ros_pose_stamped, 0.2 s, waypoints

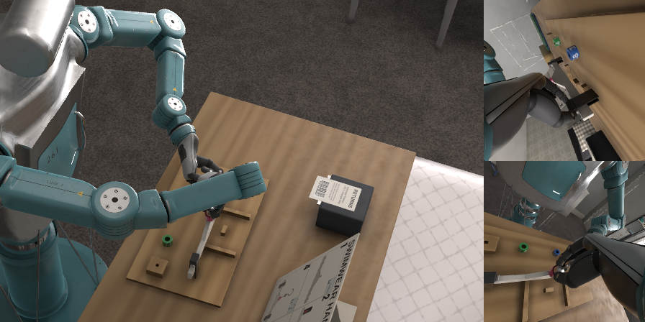R 523 0 112, 0 0 -100, -80 60 0, 11, tips 15 31 124, 24 58 125, 6 58 125. L 515 114 75, 93 1 -37, -1 100 1, 10, tips 19 -29 124, 19 -64 125, 6 -45 63. Base. Camera 848 -1117 1584, -15 65 -74, 95 29 6
right_pose: {position: {x: 0.5227, y: -0.0002, z: 0.1120}, orientation: {x: -0.449, y: 0.893, z: 0.001, w: 0.003}}
right_gripper: {position: 0.0114}
right_thumb: {thumb_x: 0.0150, thumb_y: 0.0314, thumb_z: 0.1240}
right_index: {index_x: 0.0239, index_y: 0.0578, index_z: 0.1252}
right_middle: {middle_x: 0.0062, middle_y: 0.0577, middle_z: 0.1251}
left_pose: {position: {x: 0.5152, y: 0.1136, z: 0.0752}, orientation: {x: 0.001, y: 0.827, z: 0.007, w: 0.562}}
left_gripper: {position: 0.0100}
left_thumb: {thumb_x: 0.0189, thumb_y: -0.0293, thumb_z: 0.1239}
left_index: {index_x: 0.0185, index_y: -0.0636, index_z: 0.1250}
left_middle: {middle_x: 0.0060, middle_y: -0.0449, middle_z: 0.0631}
base: {forward: 0.0000, left: 0.0000, turn_left: 0.000}

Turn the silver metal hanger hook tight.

right_pose: {position: {x: 0.5234, y: 0.0002, z: 0.1121}, orientation: {x: -0.275, y: 0.962, z: 0.000, w: 0.003}}
right_gripper: {position: 0.0000}
right_thumb: {thumb_x: 0.0162, thumb_y: 0.0415, thumb_z: 0.1211}
right_index: {index_x: 0.0229, index_y: 0.0518, index_z: 0.1230}
right_middle: {middle_x: 0.0061, middle_y: 0.0515, middle_z: 0.1223}
left_pose: {position: {x: 0.5150, y: 0.1140, z: 0.0712}, orientation: {x: 0.001, y: 0.829, z: 0.008, w: 0.559}}
left_gripper: {position: 0.0000}
left_thumb: {thumb_x: 0.0237, thumb_y: -0.0579, thumb_z: 0.1120}
left_index: {index_x: 0.0200, index_y: -0.0362, index_z: 0.1129}
left_middle: {middle_x: 0.0060, middle_y: -0.0450, middle_z: 0.0630}
